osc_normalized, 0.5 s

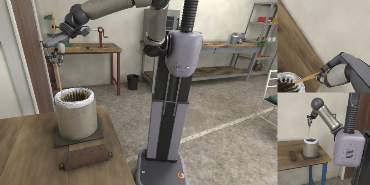R 369 -525 322, 4 -4 -100, 56 -82 6, 0, tips 12 31 104, 14 43 105, 6 37 59, -9 32 51. Base. Camera 925 -188 498, -90 -4 -43, -7 100 6

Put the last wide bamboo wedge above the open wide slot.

[0.006, 0.003, -0.081, -0.005, 0.017, -0.060, 1.00, 0.000, 0.000, 0.000, 0.000, 0.000, 0.000, 0.000, 0.000, 0.000, 0.000, 0.000, 0.000, 0.000, 0.000, 0.000]
